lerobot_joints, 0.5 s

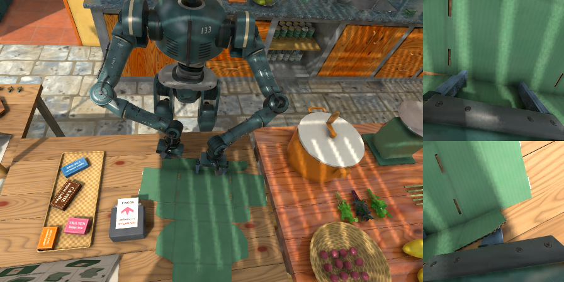R joints 59 19 -95 92 46 -83 85, 424 -66 22, 20 -16 -97, -10 -99 14, 0. L joints 57 31 -87 87 61 -74 58, 453 137 20, 3 0 -100, -2 -100 0, 110. Torso joints 486. Base. Camera 991 22 1023, -57 10 -81, 0 99 12
{"right_j1.pos": 58.6, "right_j2.pos": 19.3, "right_j3.pos": -95.2, "right_j4.pos": 91.8, "right_j5.pos": 45.9, "right_j6.pos": -83.3, "right_j7.pos": 84.9, "right_grip.pos": 0, "left_j1.pos": 57.4, "left_j2.pos": 31.3, "left_j3.pos": -86.8, "left_j4.pos": 87.1, "left_j5.pos": 61.1, "left_j6.pos": -74.5, "left_j7.pos": 57.7, "left_grip.pos": 100, "t1.pos": 485.6, "forward.pos": 0.0, "left.pos": 0.0, "turn_left.pos": 0.0}

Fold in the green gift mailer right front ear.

{"right_j1.pos": 58.4, "right_j2.pos": 21.3, "right_j3.pos": -96.3, "right_j4.pos": 95.7, "right_j5.pos": 45.0, "right_j6.pos": -83.5, "right_j7.pos": 86.2, "right_grip.pos": 0, "left_j1.pos": 57.0, "left_j2.pos": 32.1, "left_j3.pos": -86.4, "left_j4.pos": 89.4, "left_j5.pos": 59.2, "left_j6.pos": -74.6, "left_j7.pos": 60.6, "left_grip.pos": 100, "t1.pos": 485.0, "forward.pos": 0.1, "left.pos": 0.0, "turn_left.pos": 0.0}
